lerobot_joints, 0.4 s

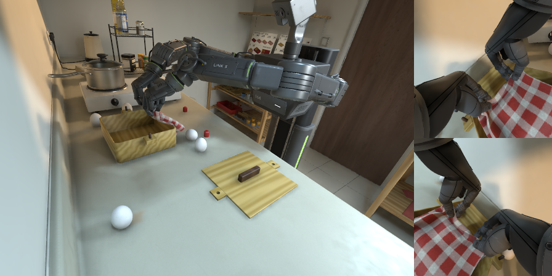R joints 106 40 -101 88 79 -47 39, 650 -129 122, 13 15 -98, 94 29 17, 0, tips 16 27 104, 21 39 105, 5 37 105, -8 36 47, -18 35 42. L joints 105 13 -99 77 68 -57 65, 646 -53 121, 14 -14 -98, -97 19 -17, 0, tips 13 -28 105, 19 -40 105, 4 -41 104, -8 -36 47, -18 -35 42. Torso joints 659. Base. Camera 838 552 403, -49 -70 -52, -84 54 7
{"right_j1.pos": 105.7, "right_j2.pos": 40.2, "right_j3.pos": -100.5, "right_j4.pos": 87.7, "right_j5.pos": 79.5, "right_j6.pos": -47.5, "right_j7.pos": 39.4, "right_grip.pos": 0, "right_thumb_x.pos": 15.7, "right_thumb_y.pos": 26.5, "right_thumb_z.pos": 103.7, "right_index_x.pos": 21.3, "right_index_y.pos": 39.4, "right_index_z.pos": 104.6, "right_middle_x.pos": 4.6, "right_middle_y.pos": 37.0, "right_middle_z.pos": 104.7, "right_ring_x.pos": -8.4, "right_ring_y.pos": 36.2, "right_ring_z.pos": 46.7, "right_little_x.pos": -18.1, "right_little_y.pos": 34.7, "right_little_z.pos": 42.5, "left_j1.pos": 104.7, "left_j2.pos": 12.7, "left_j3.pos": -99.1, "left_j4.pos": 76.6, "left_j5.pos": 67.5, "left_j6.pos": -56.6, "left_j7.pos": 65.1, "left_grip.pos": 0, "left_thumb_x.pos": 13.4, "left_thumb_y.pos": -28.2, "left_thumb_z.pos": 104.5, "left_index_x.pos": 19.4, "left_index_y.pos": -39.9, "left_index_z.pos": 104.8, "left_middle_x.pos": 3.8, "left_middle_y.pos": -40.9, "left_middle_z.pos": 104.4, "left_ring_x.pos": -8.5, "left_ring_y.pos": -36.3, "left_ring_z.pos": 46.8, "left_little_x.pos": -18.3, "left_little_y.pos": -35.2, "left_little_z.pos": 42.3, "t1.pos": 658.9, "forward.pos": 0.0, "left.pos": 0.0, "turn_left.pos": 0.0}

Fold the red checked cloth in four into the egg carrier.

{"right_j1.pos": 98.1, "right_j2.pos": 32.9, "right_j3.pos": -100.2, "right_j4.pos": 72.9, "right_j5.pos": 80.9, "right_j6.pos": -41.3, "right_j7.pos": 31.6, "right_grip.pos": 0, "right_thumb_x.pos": 15.7, "right_thumb_y.pos": 47.4, "right_thumb_z.pos": 95.7, "right_index_x.pos": 15.7, "right_index_y.pos": 28.8, "right_index_z.pos": 99.1, "right_middle_x.pos": 3.4, "right_middle_y.pos": 27.8, "right_middle_z.pos": 98.8, "right_ring_x.pos": -8.9, "right_ring_y.pos": 35.6, "right_ring_z.pos": 47.1, "right_little_x.pos": -17.6, "right_little_y.pos": 34.3, "right_little_z.pos": 42.8, "left_j1.pos": 97.8, "left_j2.pos": 7.4, "left_j3.pos": -100.3, "left_j4.pos": 61.4, "left_j5.pos": 67.4, "left_j6.pos": -49.0, "left_j7.pos": 57.2, "left_grip.pos": 0, "left_thumb_x.pos": 15.7, "left_thumb_y.pos": -51.4, "left_thumb_z.pos": 95.1, "left_index_x.pos": 16.5, "left_index_y.pos": -28.6, "left_index_z.pos": 99.7, "left_middle_x.pos": 4.2, "left_middle_y.pos": -32.1, "left_middle_z.pos": 99.1, "left_ring_x.pos": -8.6, "left_ring_y.pos": -36.5, "left_ring_z.pos": 46.8, "left_little_x.pos": -18.0, "left_little_y.pos": -35.2, "left_little_z.pos": 42.2, "t1.pos": 658.8, "forward.pos": 0.0, "left.pos": 0.0, "turn_left.pos": 0.0}
